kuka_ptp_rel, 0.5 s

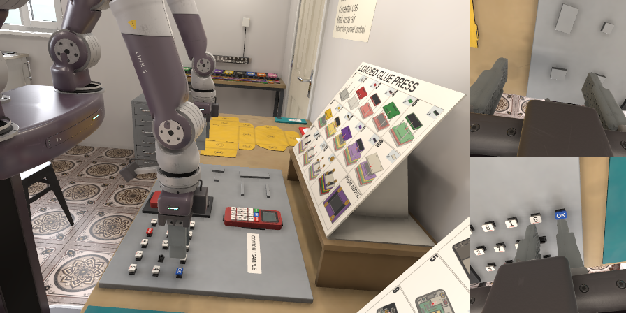R joints 6 31 28 102 2 19 -8, 417 -226 905, 0 1 -100, -1 -100 -1, 24. L joints 5 22 29 106 1 22 -5, 403 217 944, 1 0 -100, 0 -100 0, 94. Torso joints 760. Base. Camera 502 -679 1274, 0 92 -39, 100 3 7

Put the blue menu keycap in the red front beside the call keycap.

R: PTP_REL {A1 2.25, A2 3.16, A3 0.75, A4 -2.32, A5 0.11, A6 -1.60, A7 -2.36}
L: PTP_REL {A1 -0.01, A2 -0.07, A3 0.03, A4 0.08, A5 -0.01, A6 -0.06, A7 0.01}
